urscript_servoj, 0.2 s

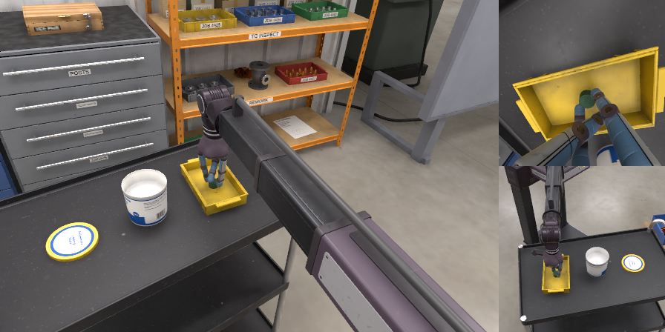R joints 46 174 171 -2 -88 -136, 595 -577 889, 0 -5 -100, 0 100 -5, 36, tips 0 34 130, 18 15 157, -20 7 156. Torso joints 654. Camera 302 198 1561, 19 -77 -61, -95 -29 7
servoj([0.8022, 0.174, 0.171, -0.0388, -1.5335, -2.3723])
rq_move(190)
set_thumb([0.000, 0.034, 0.130])
set_index([0.018, 0.015, 0.157])
set_middle([-0.020, 0.007, 0.156])
set_torso([0.654])

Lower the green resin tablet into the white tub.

servoj([0.8022, 0.174, 0.171, -0.0401, -1.5327, -2.3720])
rq_move(217)
set_index([0.008, 0.012, 0.155])
set_middle([-0.010, 0.007, 0.155])
set_torso([0.650])
